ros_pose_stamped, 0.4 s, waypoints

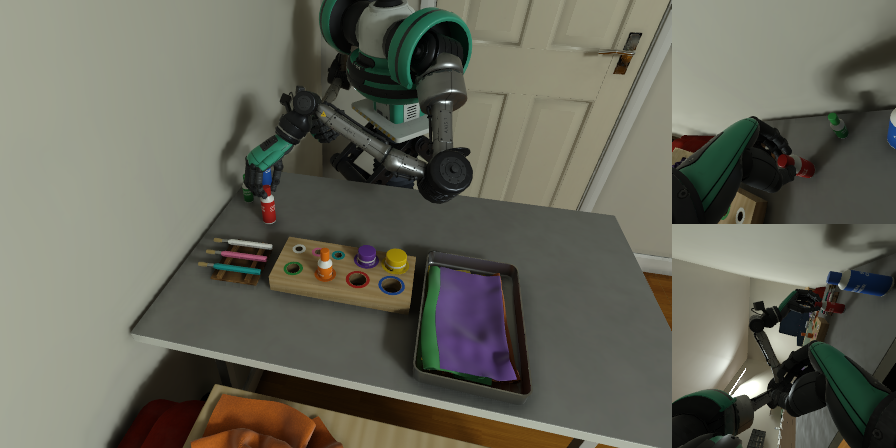R 215 53 166, -39 78 48, 85 51 -14, 18, tips 15 30 125, 21 63 125, 4 63 125, -13 63 121, -28 66 110. L 472 207 95, 1 0 -100, -100 5 -1, 15, tips 15 -31 124, 21 -61 125, 4 -61 125, -13 -58 122, -28 -61 109. Base. Camera 685 1016 630, -35 -71 -61, -90 43 1
right_pose: {position: {x: 0.2153, y: 0.0535, z: 0.1655}, orientation: {x: -0.301, y: -0.411, z: -0.392, w: 0.766}}
right_gripper: {position: 0.0180}
right_thumb: {thumb_x: 0.0150, thumb_y: 0.0301, thumb_z: 0.1246}
right_index: {index_x: 0.0209, index_y: 0.0634, index_z: 0.1250}
right_middle: {middle_x: 0.0042, middle_y: 0.0628, middle_z: 0.1252}
right_ring: {ring_x: -0.0126, ring_y: 0.0633, ring_z: 0.1213}
right_little: {little_x: -0.0276, little_y: 0.0659, little_z: 0.1095}
left_pose: {position: {x: 0.4719, y: 0.2066, z: 0.0951}, orientation: {x: -0.688, y: 0.726, z: 0.000, w: 0.003}}
left_gripper: {position: 0.0151}
left_thumb: {thumb_x: 0.0154, thumb_y: -0.0310, thumb_z: 0.1242}
left_index: {index_x: 0.0213, index_y: -0.0611, index_z: 0.1251}
left_middle: {middle_x: 0.0038, middle_y: -0.0611, middle_z: 0.1254}
left_ring: {ring_x: -0.0126, ring_y: -0.0575, ring_z: 0.1220}
left_little: {little_x: -0.0280, little_y: -0.0607, little_z: 0.1092}
base: {forward: 0.0000, left: 0.0000, turn_left: 0.000}

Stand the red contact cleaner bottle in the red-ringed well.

right_pose: {position: {x: 0.2152, y: 0.0534, z: 0.1654}, orientation: {x: -0.301, y: -0.411, z: -0.392, w: 0.766}}
right_thumb: {thumb_x: 0.0150, thumb_y: 0.0302, thumb_z: 0.1246}
right_index: {index_x: 0.0213, index_y: 0.0638, index_z: 0.1251}
right_ring: {ring_x: -0.0126, ring_y: 0.0627, ring_z: 0.1213}
right_little: {little_x: -0.0280, little_y: 0.0651, little_z: 0.1095}
left_gripper: {position: 0.0000}
left_thumb: {thumb_x: 0.0158, thumb_y: -0.0406, thumb_z: 0.1219}
left_index: {index_x: 0.0213, index_y: -0.0571, index_z: 0.1251}
left_middle: {middle_x: 0.0037, middle_y: -0.0574, middle_z: 0.1245}
left_ring: {ring_x: -0.0126, ring_y: -0.0550, ring_z: 0.1220}
left_little: {little_x: -0.0275, little_y: -0.0580, little_z: 0.1092}
